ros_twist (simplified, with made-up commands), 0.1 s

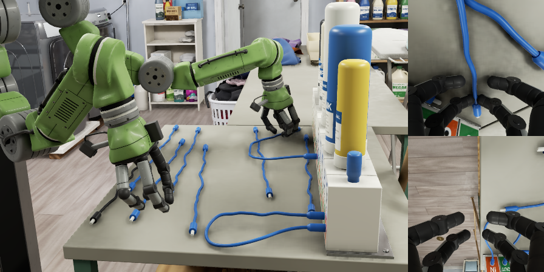R 478 -406 98, 30 0 -95, 0 100 0, 26, tips 18 -21 130, 18 21 130, -18 16 147, -18 -16 147. L 676 304 8, 21 18 -96, -67 75 0, 26, tips 18 21 131, 18 -21 130, -18 -9 144, -18 9 144. Base. Camera 709 -1188 463, -17 94 -29, 98 17 -4

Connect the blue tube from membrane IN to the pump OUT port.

right_twist: {linear: {x: 0.000, y: 0.000, z: 0.000}, angular: {x: 0.00, y: 0.00, z: 0.00}}
right_gripper: {position: 0.026}
right_thumb: {thumb_x: 0.000, thumb_y: 0.000, thumb_z: 0.000}
right_index: {index_x: 0.000, index_y: 0.000, index_z: 0.000}
right_middle: {middle_x: 0.000, middle_y: 0.000, middle_z: 0.000}
right_ring: {ring_x: 0.000, ring_y: 0.000, ring_z: 0.000}
left_twist: {linear: {x: -0.002, y: -0.003, z: 0.072}, angular: {x: 0.00, y: 0.00, z: 0.00}}
left_gripper: {position: 0.026}
left_thumb: {thumb_x: 0.000, thumb_y: 0.000, thumb_z: 0.000}
left_index: {index_x: 0.000, index_y: 0.000, index_z: 0.000}
left_middle: {middle_x: 0.000, middle_y: 0.000, middle_z: 0.000}
left_ring: {ring_x: 0.000, ring_y: 0.000, ring_z: 0.000}
cmd_vel: {linear: {x: 0.000, y: 0.000}, angular: {z: 0.00}}
